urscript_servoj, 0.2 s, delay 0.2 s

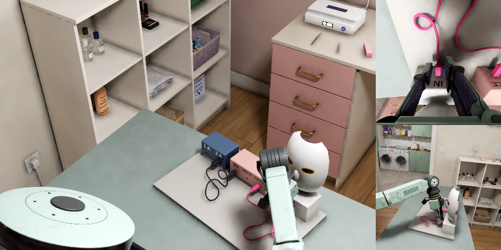R joints 64 98 -76 97 -92 92 -134, 787 -150 884, 28 -7 -96, 23 97 0, 24. Torso joints 553. Base. Camera -252 -547 2091, 64 45 -63, 54 -84 -4
servoj([1.1182, 1.7180, -1.3232, 1.6875, -1.6095, 1.6012, -2.3327])
rq_move(204)
set_torso([0.553])
set_base([0.000, 0.000, 0.0000])

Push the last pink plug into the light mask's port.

servoj([1.1787, 1.7548, -1.2541, 1.7790, -1.5347, 1.6536, -2.2861])
set_base([0.000, 0.000, -0.0002])
